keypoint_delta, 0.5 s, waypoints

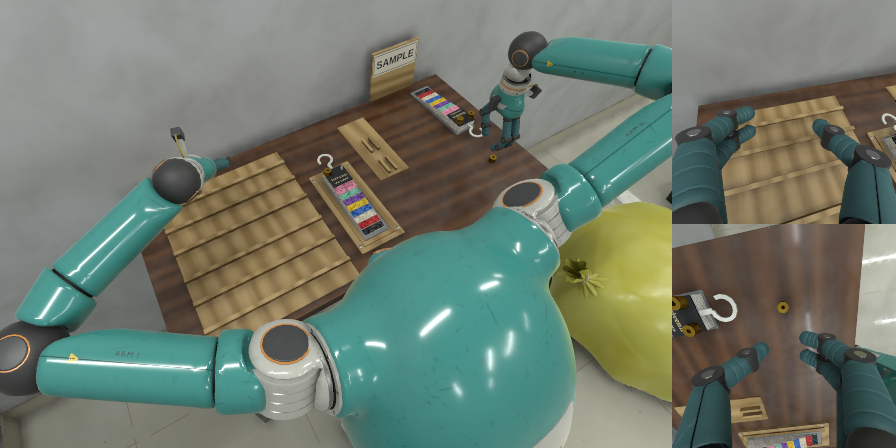R 373 711 736, 0 100 -1, 39 0 -92, 34, tips 0 -26 145, 12 25 146, -12 25 147. L -307 626 579, -18 65 74, 97 -1 25, 63, tips 0 41 146, 12 -40 147, -12 -40 146. Base. Camera 811, -2 83 56, 100 3 0

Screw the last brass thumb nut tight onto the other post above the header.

R522544504487499497513499501t500500500i500501500m500500500 L500499500504501502496501499t500500500 B500500500
